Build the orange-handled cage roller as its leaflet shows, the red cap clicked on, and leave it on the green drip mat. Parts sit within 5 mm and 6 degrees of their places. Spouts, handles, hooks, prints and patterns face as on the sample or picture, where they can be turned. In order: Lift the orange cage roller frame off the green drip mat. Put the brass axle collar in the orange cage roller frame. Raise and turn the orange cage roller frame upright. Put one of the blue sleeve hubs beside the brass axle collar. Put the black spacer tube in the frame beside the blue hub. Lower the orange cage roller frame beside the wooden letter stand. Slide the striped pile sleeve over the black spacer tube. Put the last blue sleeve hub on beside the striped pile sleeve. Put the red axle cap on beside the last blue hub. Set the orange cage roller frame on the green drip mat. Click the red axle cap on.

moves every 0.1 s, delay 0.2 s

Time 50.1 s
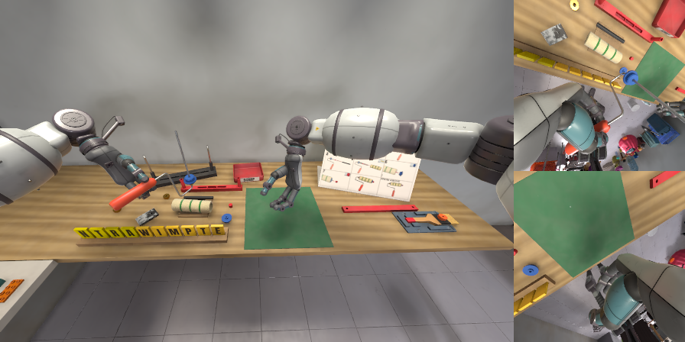C538 R509611352432543441559580490041t522526653i529586655m506589654e620541320 L419587341585507448506400496021t522464653i530423654m506423654e342566258

R484508517517498490500t500504500i500495500m500496500
R483508517517498490500t500504500i500494500m500496500
R483508516516498489500t500504500i500494500m500496500 L500499500
R484508516516498489500t500504500i500494500m500496500e473484512
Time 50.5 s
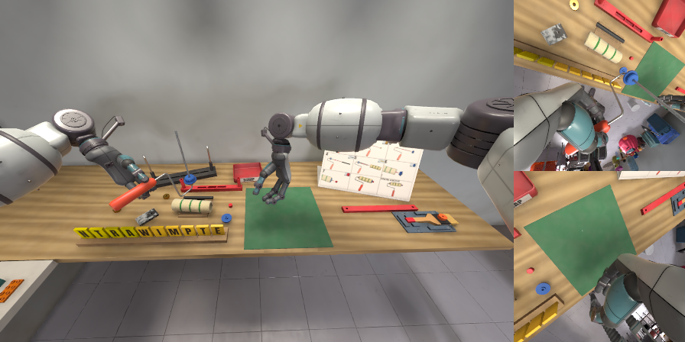C538 R503616360442565452570570511031t522530653i529579655m506584654e610536325 L419586341585507448506400496021t522464653i530423654m506423654e342566258

R484508516517498490500t500504500i500494500m500496500e472483511
R484509516517498490500t500504500i500494500m500496500
R483509515516498490500t500504500i500494499m500496500
R483510515516498490500t500504500i500494499m500496500
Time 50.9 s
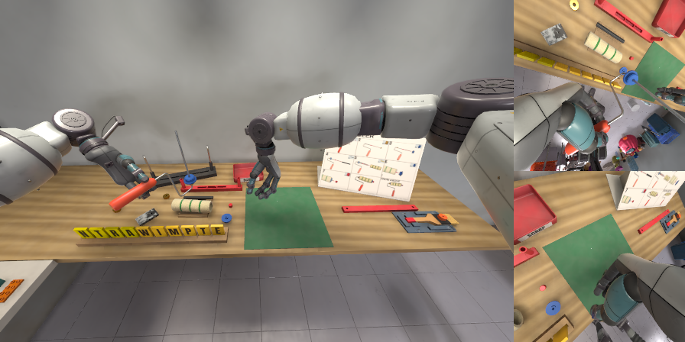C538 R496620368455583468579554529020t522535653i529572655m506579654e598529331 L419586341585507448506400496021t522464653i530423654m506423654e342566258

R484510516517498489500t499504500i500495500m500496500
R484510515517498489500t499504500m500496500
R484511514516498490500t500505500m500496500
R485510513514498491500t500505500m500496500
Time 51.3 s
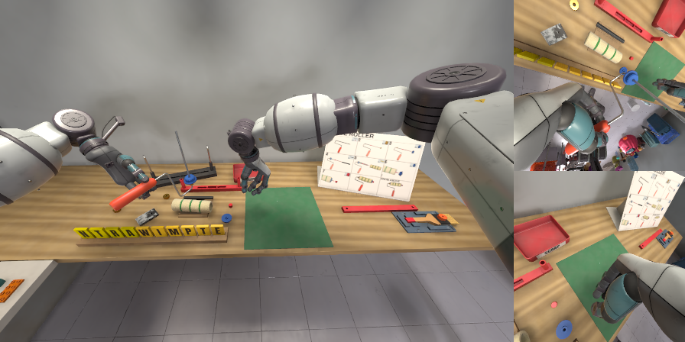C538 R490625376469594488584533542009t521540653i529565655m506574654e583526335 L419586341585507448506400496021t522464653i530423654m506423654e342566258

R489508510511498493500t500505500m500496500
R493505507508499495500t500505500m500495500
R497503503t500505500m500495500
R499501500502500500500t500505500
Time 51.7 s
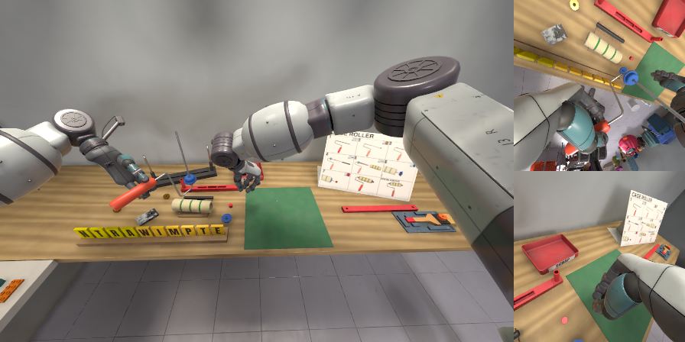C538 R485629382481598505586514550001t521545653i529564655m506569654e571526337 L419587341585507448506400496021t522464653i530423654m506423654e343566258

Rt500502499i500498499m499500500
R501500500500500500500t501512496i500492497m500497498
Rt501508497i500494498m500498499
Rt500503499i500498499m500499500
